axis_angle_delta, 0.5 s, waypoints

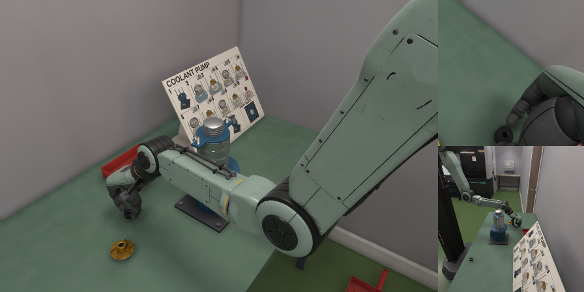R 661 3 29, 0 0 -100, 100 7 0, 15, tips 20 33 148, 20 80 150, 8 54 76, -13 52 68. Camera 85 327 678, 51 -63 -58, -77 -63 1

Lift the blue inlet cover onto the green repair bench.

position: 0.0 0.0 2.8; gripper: 1.7; thumb: 0.0 -0.1 0.0; index: 0.0 0.2 0.0; middle: 0.0 -0.3 0.9; ring: 0.0 -0.2 0.9
